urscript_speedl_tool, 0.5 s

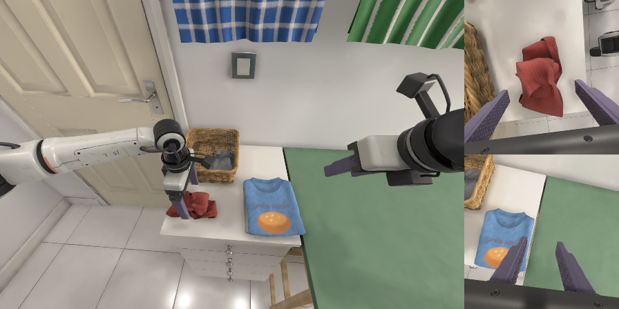R 254 302 250, 0 87 50, 100 0 0, 51. L -138 495 296, 0 100 0, -7 0 -100, 116. Base. Head 0 45. Camera 1344, 0 71 71, 100 0 0

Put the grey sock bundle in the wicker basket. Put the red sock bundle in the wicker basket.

speedl(in_tool([0.000, 0.000, 0.000, 0.00, 0.00, 0.00]), a=5) # right
rq_move(154) # right
speedl(in_tool([0.041, 0.007, -0.055, 0.00, 0.00, -0.58]), a=5) # left
rq_move(76) # left
set_base([0.000, 0.000, 0.000])
set_head([0.00, 0.00])
